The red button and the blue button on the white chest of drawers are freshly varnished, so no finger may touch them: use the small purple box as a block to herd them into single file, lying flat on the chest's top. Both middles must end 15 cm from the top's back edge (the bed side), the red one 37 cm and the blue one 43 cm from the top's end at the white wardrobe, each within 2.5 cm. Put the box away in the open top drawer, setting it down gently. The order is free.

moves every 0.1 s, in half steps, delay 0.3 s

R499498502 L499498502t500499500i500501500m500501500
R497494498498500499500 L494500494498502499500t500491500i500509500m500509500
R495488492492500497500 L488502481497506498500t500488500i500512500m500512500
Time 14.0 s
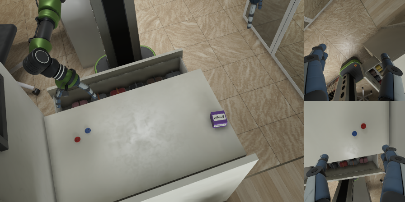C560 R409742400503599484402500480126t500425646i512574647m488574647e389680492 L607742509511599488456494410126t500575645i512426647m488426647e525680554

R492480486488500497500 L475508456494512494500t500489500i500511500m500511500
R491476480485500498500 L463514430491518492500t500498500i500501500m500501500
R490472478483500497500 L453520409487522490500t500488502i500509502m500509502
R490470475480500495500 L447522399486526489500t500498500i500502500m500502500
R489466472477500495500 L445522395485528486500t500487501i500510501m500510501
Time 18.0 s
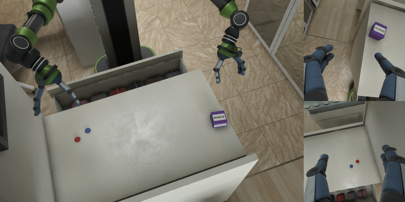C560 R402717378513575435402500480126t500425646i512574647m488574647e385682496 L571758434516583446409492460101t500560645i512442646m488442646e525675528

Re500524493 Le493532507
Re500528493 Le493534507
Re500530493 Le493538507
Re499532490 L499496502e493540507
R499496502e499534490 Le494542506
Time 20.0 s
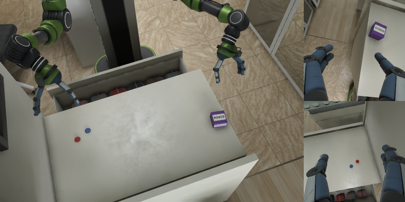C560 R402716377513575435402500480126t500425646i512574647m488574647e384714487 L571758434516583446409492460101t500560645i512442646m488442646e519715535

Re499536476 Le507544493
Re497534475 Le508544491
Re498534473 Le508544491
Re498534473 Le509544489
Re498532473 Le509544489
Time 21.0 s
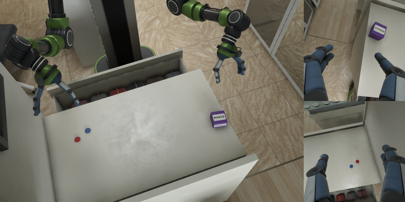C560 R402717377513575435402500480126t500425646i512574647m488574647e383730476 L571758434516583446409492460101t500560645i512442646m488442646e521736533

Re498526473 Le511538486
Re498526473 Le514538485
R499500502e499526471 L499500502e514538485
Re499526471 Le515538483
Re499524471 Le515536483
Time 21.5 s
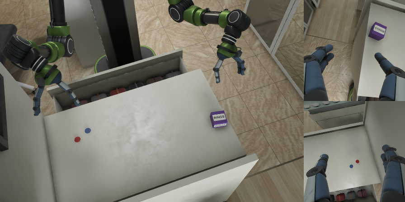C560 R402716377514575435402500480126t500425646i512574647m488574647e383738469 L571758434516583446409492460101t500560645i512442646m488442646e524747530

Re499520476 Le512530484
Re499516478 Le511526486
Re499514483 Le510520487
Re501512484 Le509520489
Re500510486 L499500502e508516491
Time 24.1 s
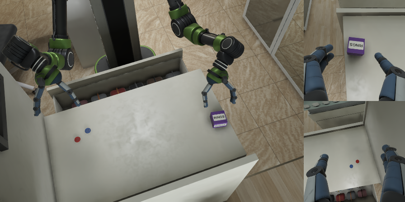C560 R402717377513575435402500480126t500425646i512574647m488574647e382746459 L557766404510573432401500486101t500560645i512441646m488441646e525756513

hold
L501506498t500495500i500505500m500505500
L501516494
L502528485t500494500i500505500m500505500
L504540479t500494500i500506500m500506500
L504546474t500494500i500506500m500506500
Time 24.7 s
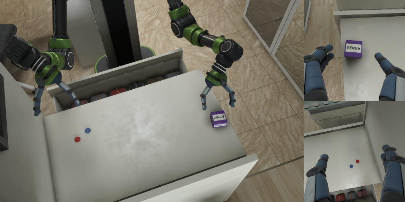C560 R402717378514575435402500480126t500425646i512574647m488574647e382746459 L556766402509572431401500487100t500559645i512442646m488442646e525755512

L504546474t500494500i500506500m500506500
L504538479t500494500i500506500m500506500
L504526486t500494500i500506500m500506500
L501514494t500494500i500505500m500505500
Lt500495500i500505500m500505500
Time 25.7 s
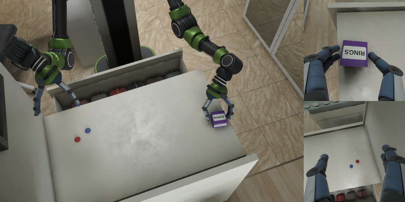C560 R402717378514575435402500480126t500425646i512574647m488574647e382746459 L557779395509572431401500487067t500542645i512458646m488458646e526752509

Lt500499500i500505500m500505500
Lt500497500i500502500m500502500
Lt500492499i500505500m500505500
Lt500486498i500508499m500508499
Lt500486497i500510498m500509498
Lt500486497i500511498m500511498
L499496502i500512498m500512498
L492482502
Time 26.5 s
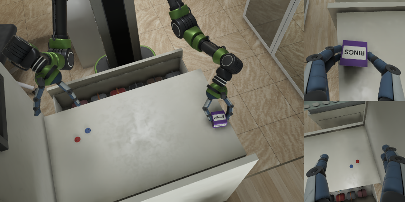C560 R402717377514575435402500480126t500425646i512574647m488574647e382746459 L557779395509572431401500487056t500536645i512463647m488463647e526752509

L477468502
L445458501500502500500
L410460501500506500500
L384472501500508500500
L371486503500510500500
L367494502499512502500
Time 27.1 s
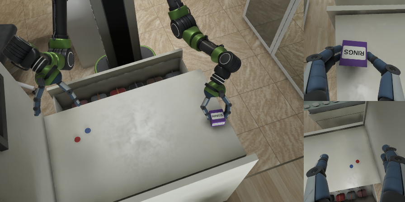C560 R402717377513575435402500480126t500425646i512574647m488574647e382746459 L553775395509572431401500488055t500535645i512464646m488464646e524753509

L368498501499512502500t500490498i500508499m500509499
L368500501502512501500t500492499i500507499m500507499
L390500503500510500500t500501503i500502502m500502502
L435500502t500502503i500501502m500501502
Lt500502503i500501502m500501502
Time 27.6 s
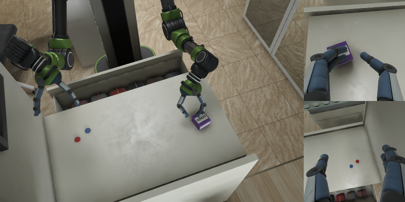C560 R402717377513575435402500480126t500425646i512574647m488574647e382746459 L522771395503572431400500496027t500520642i512476645m488476645e510759511

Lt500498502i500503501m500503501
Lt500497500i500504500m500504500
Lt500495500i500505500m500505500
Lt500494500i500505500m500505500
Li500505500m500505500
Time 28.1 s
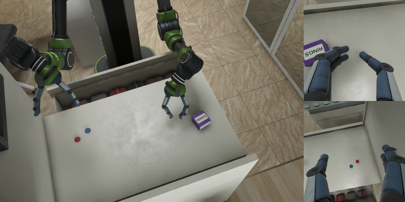C560 R402717377514575435402500480126t500425646i512574647m488574647e382746459 L511772395501572431400500499024t500520645i512479647m488479647e507760512

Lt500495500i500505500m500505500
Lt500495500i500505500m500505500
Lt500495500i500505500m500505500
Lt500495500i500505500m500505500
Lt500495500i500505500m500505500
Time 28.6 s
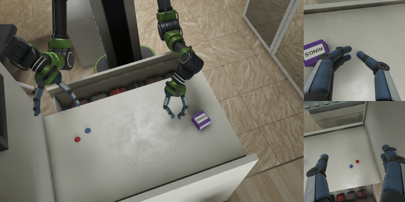C560 R402717377514575435402500480126t500425646i512574647m488574647e382746459 L511772395500572431400500500011t500513646i512486647m488486647e507760512

L499496502t500509500i500494500m500494500
L499488502t500518500i500484500m500484500
L501480503500498500500t500522500i500476500m500476500
L505472503500496500500t500527500i500473500m500473500
L511470505500494500500t500529500i500472500m500472500
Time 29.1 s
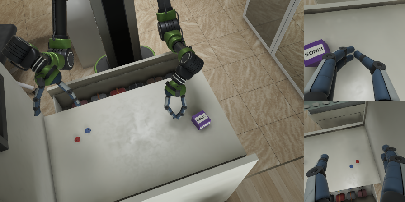C560 R402717377514575435402500480126t500425646i512574647m488574647e382746459 L511772394500572431400500500000t500508646i512491647m488491647e507760512

L519474507500488500500t500531500i500470500m500470500
L527482510500482500500
L535492512500476500500t500513499i500486499m500486499
L539496513500472500500
L542500512500472500500
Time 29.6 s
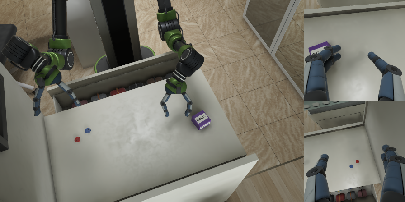C560 R402717377514575435402500480126t500425646i512574647m488574647e382746459 L512766395503572431400500496076t500547646i512455647m488455647e507760511

L542500512498472499500
L542502512498472499500
L541502514500472500500
L541502514500472500500
L539500513500472500500
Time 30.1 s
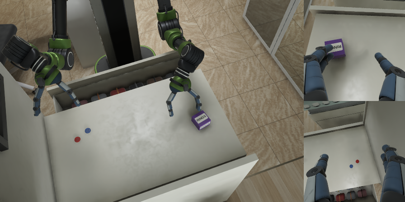C560 R402717377514575435402500480126t500425646i512574647m488574647e382746459 L522766397519572433404500473102t500560645i512441647m488441647e507762515

L536500510500474500500
L530498509500480500500
L522500506500486500500
L514500504498492499500
hold
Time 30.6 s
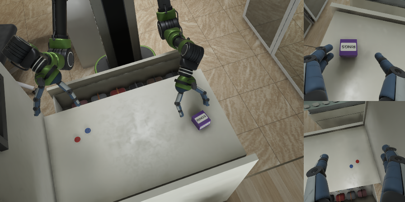C560 R402717377514575435402500480126t500425646i512574647m488574647e382746459 L531766400532572439411500454103t500560645i512441647m488441647e507763517

L502500504500498500500
L501498503
hold
hold
hold
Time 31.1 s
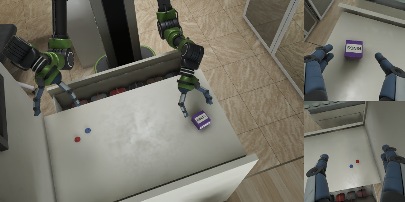C560 R402717377514575435402500480126t500425646i512574647m488574647e382746459 L534766400536572440414500449103t500560645i512441647m488441647e507764517

L501506498t500495500i500505500m500505500
L504514493
L508528486t500495500i500505500m500505500
L513538482t500495500i500505500m500505500
L514546481t500495500i500505500m500505500
L515546479t500495500i500505500m500505500
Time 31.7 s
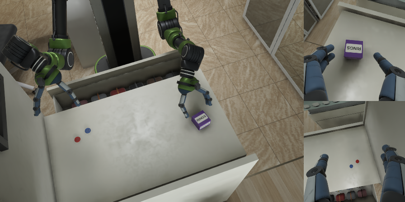C560 R402717377514575435402500480126t500425646i512574647m488574647e382746459 L534769399536572441414500449094t500556645i512445646m488445647e507763517

L511536483497498501500t500495500i500505500m500505500
L507526488t500495500i500506500m500505500
Lt500495500i500505500m500505500
L503504499t500495500i500505500m500505500
Lt500495500i500505500m500505500
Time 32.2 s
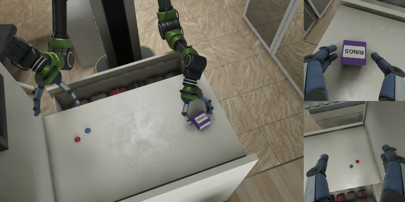C560 R402717377514575435402500480126t500425646i512574647m488574647e382746459 L537778395536572440414500448082t500550645i512451646m488451646e508763516

Lt500495500i500505500m500505500
Lt500495500i500505500m500505500
Lt500495500i500505500m500505500
Lt500495500i500505500m500505500
Lt500495500i500505500m500505500
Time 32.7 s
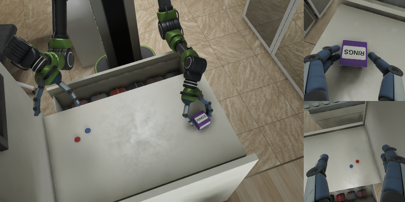C560 R402717377514575435402500480126t500425646i512574647m488574647e382746459 L537779394536572440414499448066t500542645i512459646m488459646e508763516

Lt500495500i500505500m500505500
Lt500499500i500500501m500501500
Lt500495500i500503500m500503500
Lt500490498i500507499m500507499
Lt500486497i500511498m500510498
L499496502m500511498
L492484502t500487497i500512498m500512498
L480470502500502500500t500487498
L450460502500508500500
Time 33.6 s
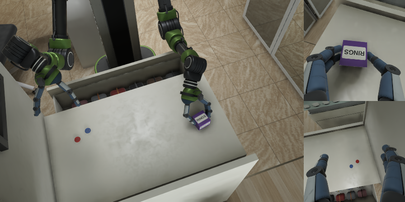C560 R402717377514575435402500480126t500425646i512574647m488574647e382746459 L537779394536572440414500448055t500536645i512463647m488463646e508763516

L418460503500512500500
L394472505500518500500
L380484503500522500500
L376494503500524500500
L376498503500524500500
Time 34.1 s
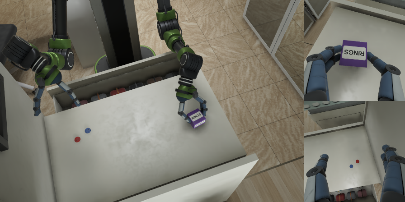C560 R402717377514575435402500480126t500425646i512574647m488574647e382746459 L527773394533572439412500453055t500535645i512464647m488464646e504763516

L376500503500522500500
L376500503500522500500
L376498503499524502500
L376498503499524502500
L376498503500524500500
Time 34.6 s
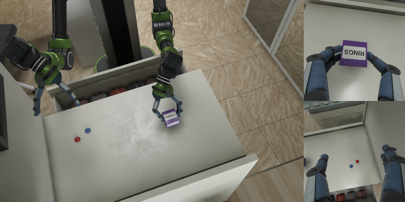C560 R402717377514575435402500480126t500425646i512574647m488574647e382746459 L501772394523572434405500467055t500535645i512464647m488464646e498764516

L376498503500524500500
L376498503502524501500
L377498504501524503500
L376498503499524502500
L377500504499524502500
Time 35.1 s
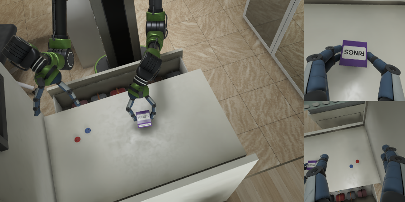C560 R402717377514575435402500480126t500425646i512574647m488574647e382746459 L472772394511572431401500485055t500535645i512464647m488464646e490763515

L376498503500524500500
L376496503500524500500
L376498503500524500500
L377498504499524502500
L377498504499524502500
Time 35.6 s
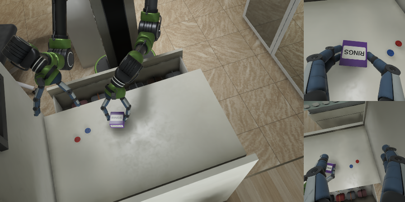C560 R402717377514575435402500480126t500425646i512574647m488574647e382746459 L443772394497572431400500504055t500535645i512464647m488464646e481760512

L377500504499522502500
L380504503500520500500
L387512503500518500500
L414518503
L443520505
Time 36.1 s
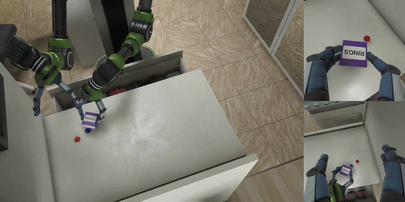C560 R402717377514575435402500480126t500425646i512574647m488574647e382746459 L411772394484572432403500523055t500535645i512464647m488464646e469753505

L474514505
hold
hold
hold
hold
